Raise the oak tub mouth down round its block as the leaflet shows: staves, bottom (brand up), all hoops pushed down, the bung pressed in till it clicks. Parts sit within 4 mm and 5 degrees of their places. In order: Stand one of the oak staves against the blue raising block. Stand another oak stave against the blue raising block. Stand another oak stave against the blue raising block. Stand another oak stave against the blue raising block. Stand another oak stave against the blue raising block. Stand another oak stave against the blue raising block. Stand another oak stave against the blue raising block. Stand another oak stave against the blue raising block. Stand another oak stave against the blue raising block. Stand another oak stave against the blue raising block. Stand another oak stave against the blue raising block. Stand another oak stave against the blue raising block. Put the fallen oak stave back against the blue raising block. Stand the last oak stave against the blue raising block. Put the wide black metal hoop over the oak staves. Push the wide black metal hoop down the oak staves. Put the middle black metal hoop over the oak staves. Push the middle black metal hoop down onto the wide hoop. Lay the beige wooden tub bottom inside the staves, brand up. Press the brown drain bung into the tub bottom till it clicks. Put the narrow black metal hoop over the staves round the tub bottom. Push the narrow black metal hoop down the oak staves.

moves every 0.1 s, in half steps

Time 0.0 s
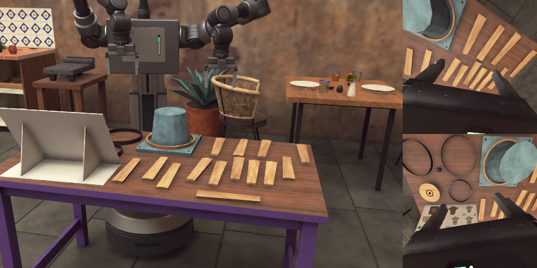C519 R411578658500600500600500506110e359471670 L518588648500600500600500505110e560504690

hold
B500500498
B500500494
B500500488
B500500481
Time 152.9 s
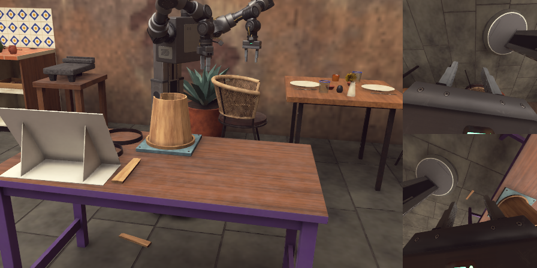C519 R503587756500600499538499407062e456493724 L577587843500600500410500544054e602496896

B485500500
B492500500
B498500497
B500500489
B500500478
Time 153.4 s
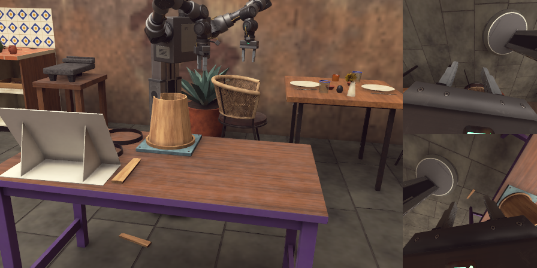C519 R499587758500600499537499407062e452493727 L574587845500600500411500545054e599496897

B500500468
L494498499 B501500458
R496500498 L496498498 B500500449
B500500441
R497500500 L500500497 B500500435
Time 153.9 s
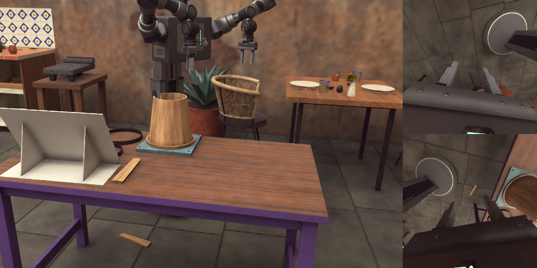C519 R481587753500600499521499402062e429493731 L569587826500600500419500559054e602496874

B500500429
B500500425
B500500420
B500500420
B500500419
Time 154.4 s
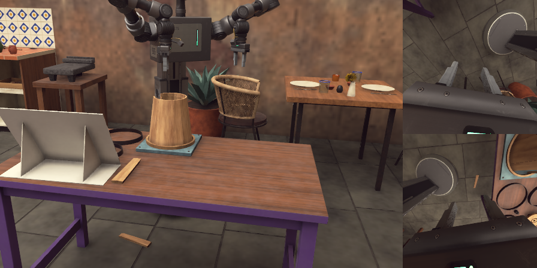C519 R448587752500600499493499400062e391493745 L553587797500600500439500579054e598496833

B500500421
B500500423
B500500425
B500500431
B500500437
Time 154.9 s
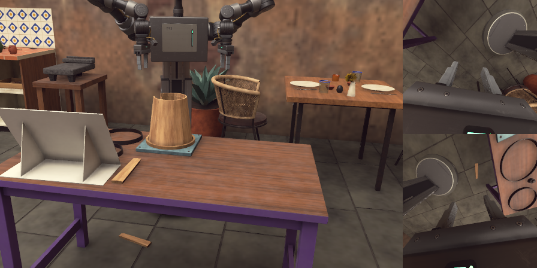C519 R416587760500600500465499406062e360493769 L530587774500600500464500593054e584496796

B500500446
B500500455
B500500464
B500500473
R502500498 L502500502 B500500483
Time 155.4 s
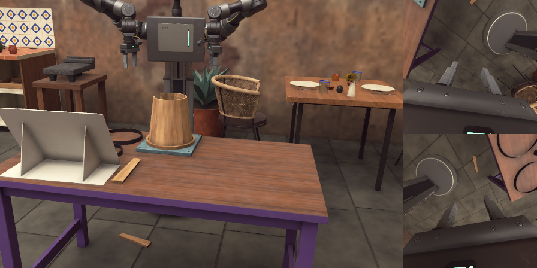C519 R400587769499600500451499413062e346493787 L514587764500600500479500598054e571496777

R504500498 L504500502
hold
hold
hold
hold
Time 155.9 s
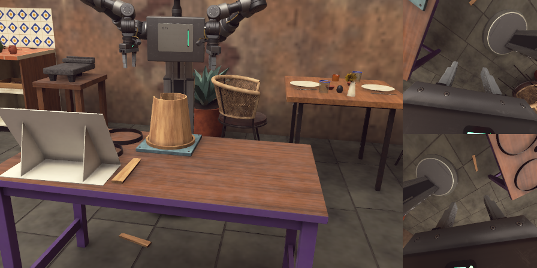C519 R399587769499600500450499414062e346493788 L514587764500600500480500598054e570496776

hold
R500502500 L500502500
R502506500e500506500 L500506500e500506500
R502512500e500514500 L500514500e500514500
R500520500e500520502 L500520500e500520500
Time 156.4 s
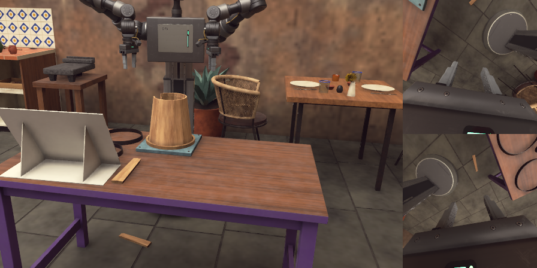C519 R399589769499600500450499414062e346494787 L514589764500600500480500598054e570498776

R498526500e500526502 L500526500e500526500
R498532500e500534502 L500532500e500532502
R500538500e500540500 L500538500e500540500
R500544500e500544498 L500544500e500544498
R500550500e500548494 L500550500e500548496
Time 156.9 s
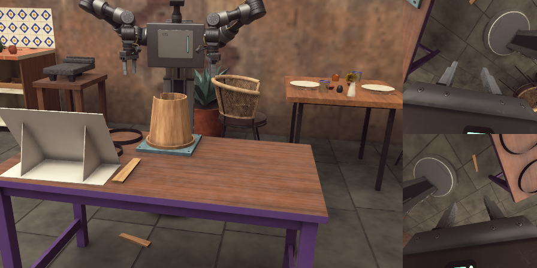C519 R399598769499600500450499414062e346504787 L513598764500600500480500598054e570507776

R500552500e500548496 L500550500e500548496
R500548500e500546498 L500548500e500546498
R500544502e500544498 L500544500e500544500
R500542502e500544500 L500542502e500542500
R500542500e500542500 L500542502e500542500
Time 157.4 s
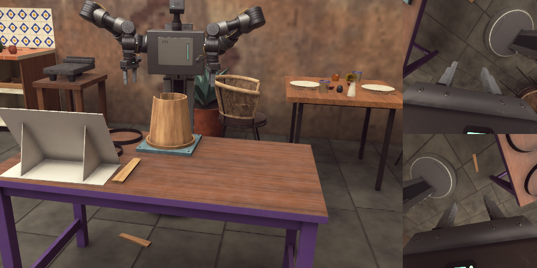C519 R399611769499600500450499414062e346516786 L514611764500600500480500598054e570519775

R500540500e500540502 L500540500e500540502
R500540500e500540502 L500540500e500540502
R500542500e500544500 L500542500e500544500
R500546500e500546498 L500544500e500546498
R500542500e500542500 L500542500e500542500
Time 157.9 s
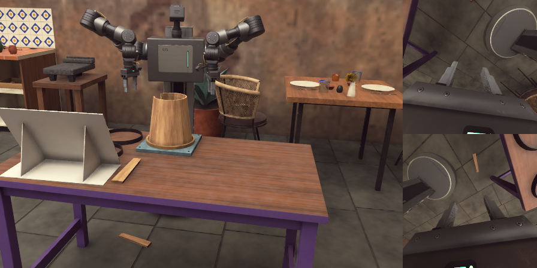C519 R399622769499600500450499414062e346527786 L514622764500600500480500598054e570531775

R500540500e500540500 L500540500e500540500
R500538500e500540500 L500538500e500540500
R500540500e500540500 L500540500e500540500
R500540500e500540500 L500542500e500540500
R500540500e500540500 L500540500e500540500
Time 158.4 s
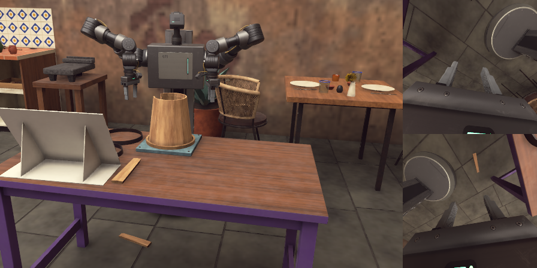C519 R399633769499600500450499414062e346538787 L514633764500600500480500598054e570541775

R500540502e500542500 L500540500e500540500
R500540502e500540500 L500540502e500540500
R500538500e500538502 L500536500e500538502
R500540500e500540500 L500540500e500542500
R500542500e500542500 L500542500e500542500
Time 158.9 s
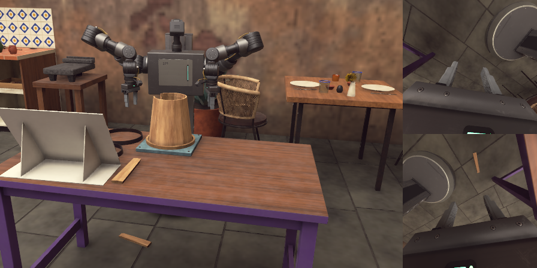C519 R399643769499600500450499414062e346548787 L514643764500600500480500598054e570552775

R500542500e500542500 L500542500e500542500
R500540500e500540502 L500540500e500540502
R500542500e500542500 L500542500e500542500
R500540500e500542500 L500540502e500542500
R500542500e500542500 L500542500e500542500
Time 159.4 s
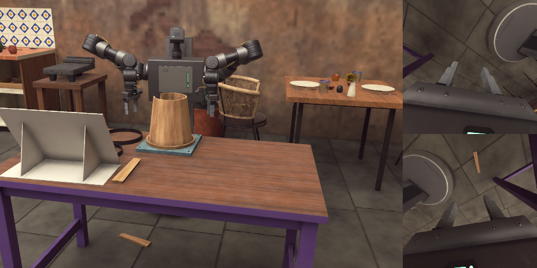C519 R399655769499600500450499414062e346559787 L513654764500600500480500598054e570563775

R500544500e500544500 L500544500e500544500
R500544500e500544500 L500544500e500544500
R500542500e500544500 L500542500e500544500
R500540500e500542500 L500540500e500542500
R500542502e500542500 L500542500e500542500
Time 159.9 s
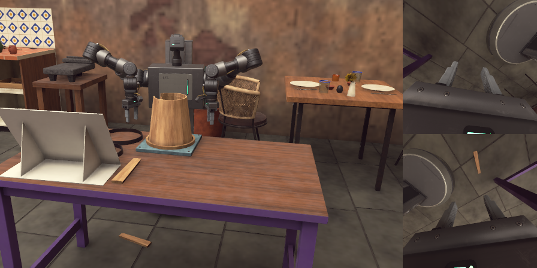C519 R399666769499600500450499414062e346571787 L513666764500600500480500598054e570575775

R500544500e500542500 L500544500e500542500
R500542500e500542500 L500542500e500542500
R500540500e500542500 L500540500e500540500
R500538502e500540500 L500538502e500540500
R500538500e500538502 L500538500e500538502
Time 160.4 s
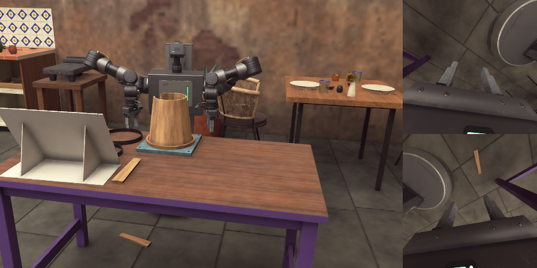C519 R399677769499600500450499414062e346582787 L513677764500600500480500598054e570585775

R500538500e500540502 L500540500e500540502
R500536500e500538502 L500536500e500538502
R500532500e500534504 L500530500e502536504
R500526500e500528504 L500524500e502530504
R502518500e500522502 L500520500e500522502
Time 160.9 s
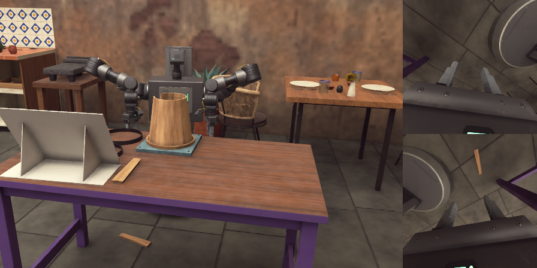C519 R399685769499600500450499414062e346591787 L513685764500600500480500598054e570595776

R500512500e500512500 L500512500e500512500
R500506500 L500506502
hold
hold
hold
R500504500 L500504500
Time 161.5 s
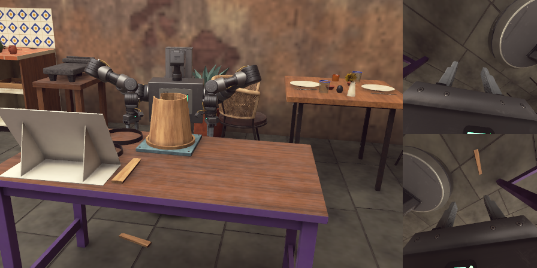C519 R399687769499600500450499414062e346593787 L513687764500600500480500598054e570596776

R500514500e500514500 L500514500e500514500
R500526500e500528502 L500528500e500528502
R500540500e498542502 L500540500e500540502
R500550500e498548498 L500548500e500548498
R500556502e500552494 L500556500e500552494
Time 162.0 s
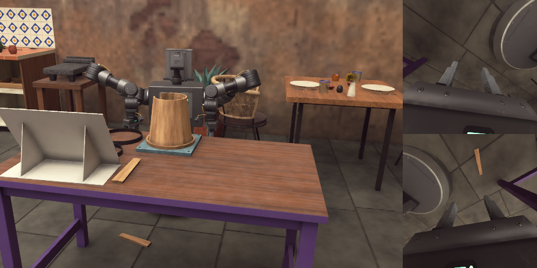C519 R399695769499600500450499414062e346601787 L513695764500600500480500598054e570604776

R500550500e500548496 L500550500e500548496
R500544500e500544498 L500544500e500544500
R500542500e500542500 L500540500e500542500
R500542500e500542500 L500542500e500542500
R500542500e500542500 L500542500e500542500
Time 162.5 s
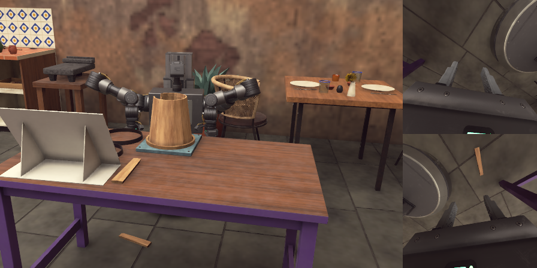C519 R399707769499600500450499414062e346613787 L513706764500600500480500598054e570616775

R500542500e500542500 L500542500e500542500
R500542500e500542500 L500542500e500542500
R500544500e500544500 L500544500e500542500
R500540500e500542502 L500542500e500542502
R500536502e500540504 L500536500e502540504
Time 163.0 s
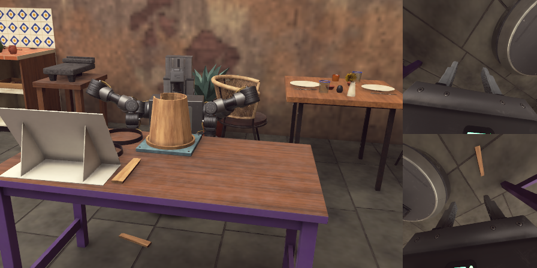C519 R399719769499600500450499414062e346624787 L514719764500600500480500598054e570628775

R500526500e499530508 L500524500e502530506
R500514500e500516504 L500512500
hold
hold
hold
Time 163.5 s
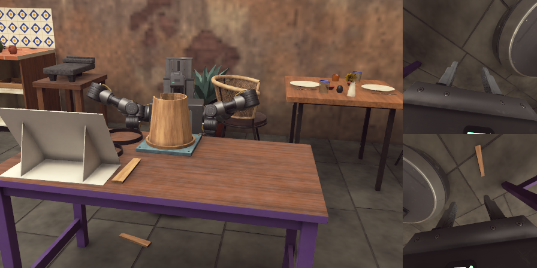C519 R399722769499600500450499414062e346628788 L514722764500600500480500598054e570631776

R500500500
R500500500
R500506500
R500516498
R500542494
R501570490
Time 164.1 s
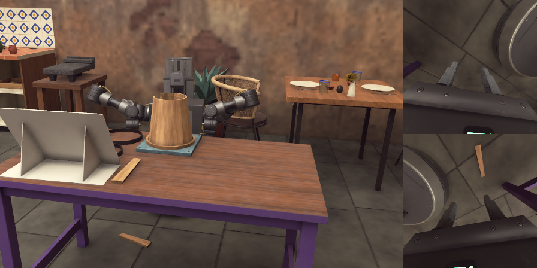C519 R399728768499600500450499414062e346631785 L514722764500600500480500598054e570632776

R501596486500498500500
R501610482e514578449
R502614478e514582453
R500614476e511588459
R500614474500498500500e513590463
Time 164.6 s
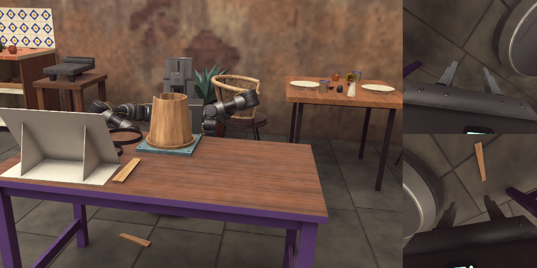C519 R399757763499600500451500413062e350651773 L514722764500600500480500598054e570632776

R502616472e506606470
R502614468498498498500e502612480
R501616466e509602485
R501614462498498500500e519594487 Le502500500
R503614460e514604495
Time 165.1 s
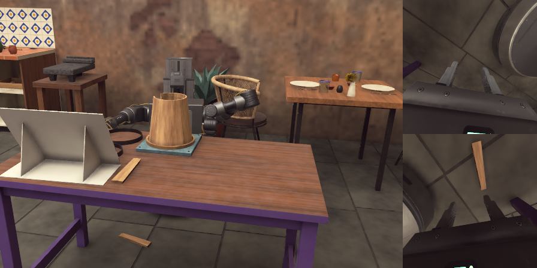C519 R400787754500600501452500412062e353678767 L514722764500600500480500598054e570632776

R503612458
R501616458498498500500
R504614452
R504612450
R502606452e547588510
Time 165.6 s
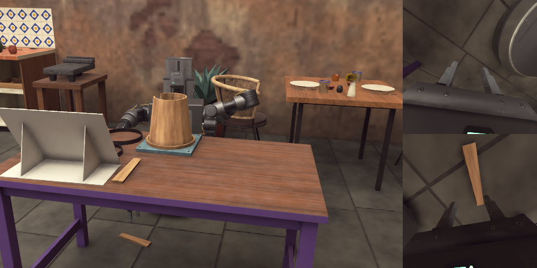C519 R401818743499600501453500412062e363702766 L514722764500600500480500598054e570632776

R501594456498498498500e549582512
R502568468e543558509
R502536478e528530504
R501512488
hold
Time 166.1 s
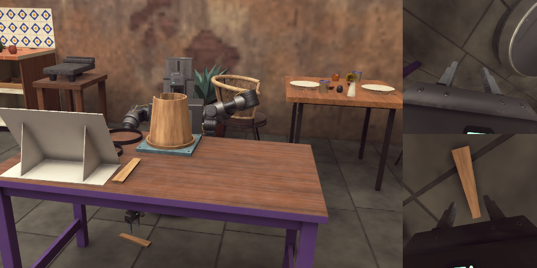C519 R401830737500600500454500411062e372715768 L514722764500600500480500598054e570632776

hold
hold
R500504500500500500492
R500508500
R500518500
R500528498
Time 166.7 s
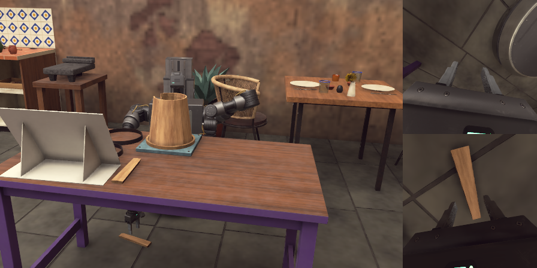C519 R401832737500600500454500411062e373716768 L514722764500600500480500598054e570632776

R502538498
R502544498
R500546500
R500544500
R500540498
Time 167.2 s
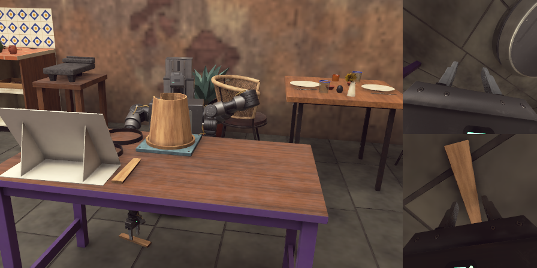C519 R401843737500600500454500411054e381726772 L514722764500600500480500598054e570632776

R502534498
R502522498
R500512500
hold
hold
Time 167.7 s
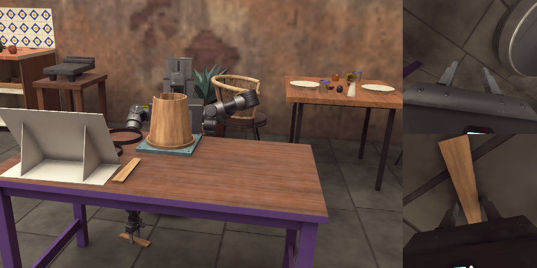C519 R401848736500600500454500411054e386731774 L514722764500600500480500598054e570632776

R500500500500500500460
R500500500500500500460
R500500500500500500460
R500500500500500500460
R500500500500500500490
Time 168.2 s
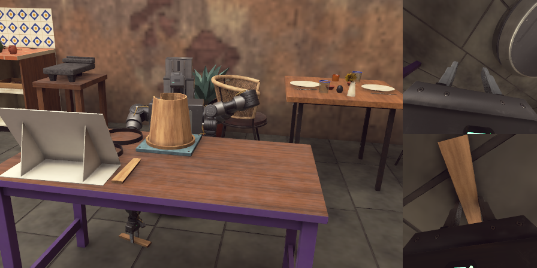C519 R401848736500600500454500411039e387731774 L514722764500600500480500598054e570632776

R500500500500500500490
R500498500500500500490
R500496500
R500490500
R500476498
R500462498
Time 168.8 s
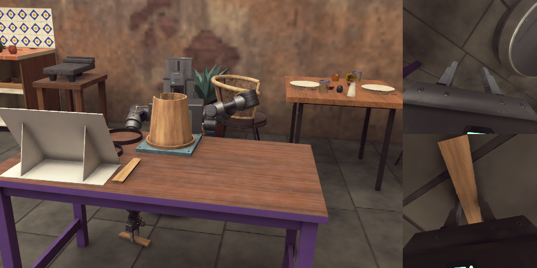C519 R401845736500600500454500411039e384729773 L514722764500600500480500598054e570632776

R498448500
R500442500500500500500
R500444500
R500454500
R500470502
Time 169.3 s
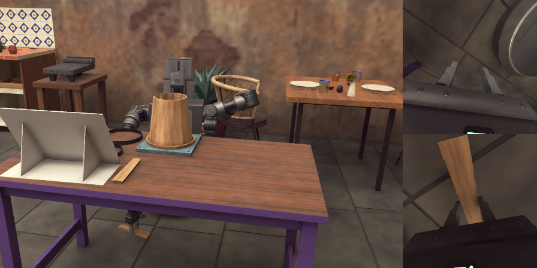C519 R401832736500600499454499411039e374717769 L514722764500600500480500598054e570632776

R500486500
R500494500
hold
hold
hold
R500492504
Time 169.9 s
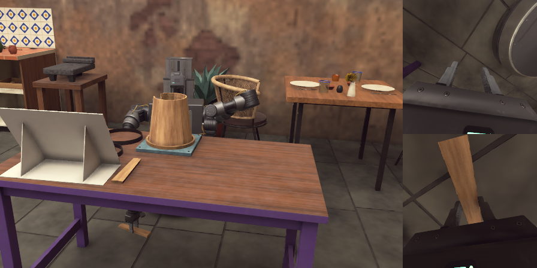C519 R401831737500600500454500411039e373716768 L514722764500600500480500598054e570632776

R499476510
R498446522
R499418536
R497394544
R497384546
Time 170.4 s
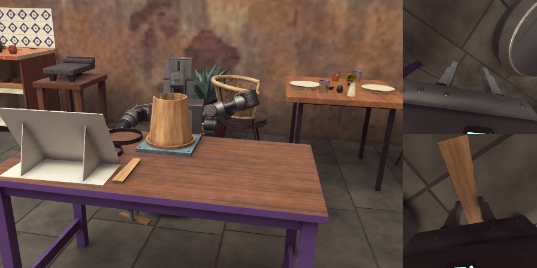C519 R401811745500600499454499411039e361704767 L514722764500600500480500598054e570632776

R499380544
R499380544
R497382542e466414503
R497382538
R499380536
